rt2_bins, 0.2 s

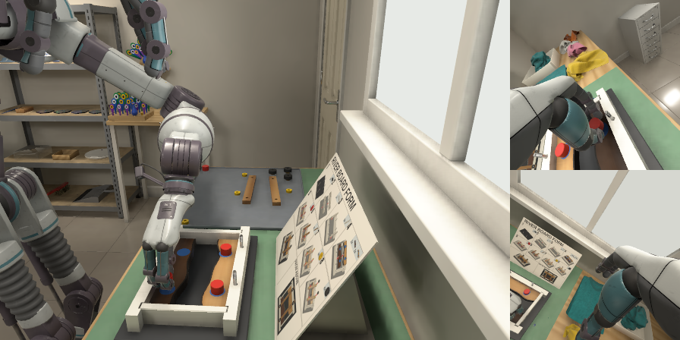R 498 -461 532, 0 0 -100, 100 0 0, 119, tips 21 -14 152, 30 130 154, 6 130 155. L 475 -251 81, -1 0 -100, 2 100 0, 18, tips 22 -39 153, 34 -77 155, 8 -77 154. Base. Camera 699 -873 561, -5 93 -36, 100 5 -1

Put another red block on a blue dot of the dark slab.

0 128 128 128 128 128 128 0 128 128 128 128 128 128 128 128 128 128 128 121 128 128 128 248 128 128 128 128 128 128 128 128 128 128 128 128
